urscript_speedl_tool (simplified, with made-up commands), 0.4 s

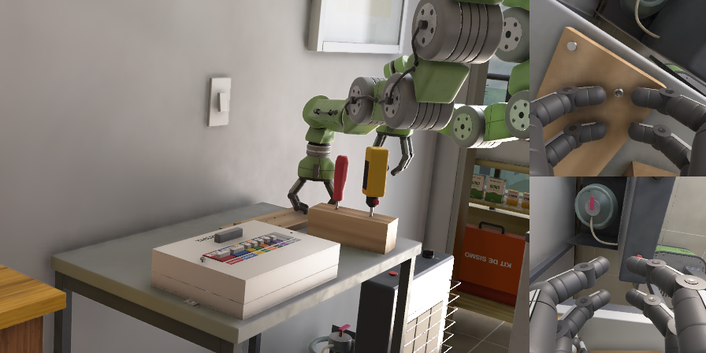R 362 348 1863, 0 100 0, 90 0 -44, 14, tips 19 -15 146, 18 15 147, -18 15 147, -18 -16 147. L 156 456 1742, 0 100 0, 99 0 -11, 20, tips 18 18 130, 18 -18 131, -18 -18 131, -18 18 130. Base. Camera 1313, 2 21 98, 100 -8 0

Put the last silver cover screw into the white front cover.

right: speedl(in_tool([0.000, 0.000, 0.000, 0.00, 0.00, 0.00]), a=5)
right: rq_move(226)
right: set_thumb([0.000, 0.000, 0.000])
right: set_index([0.000, 0.000, 0.000])
right: set_middle([0.000, 0.000, 0.000])
right: set_ring([0.000, 0.000, 0.000])
left: speedl(in_tool([0.000, 0.001, 0.011, 0.00, 0.00, 0.00]), a=5)
left: rq_move(215)
left: set_thumb([0.000, 0.000, 0.000])
left: set_index([0.000, 0.000, 0.000])
left: set_middle([0.000, 0.000, 0.000])
left: set_ring([0.000, 0.000, 0.000])
set_base([0.000, 0.000, 0.000])
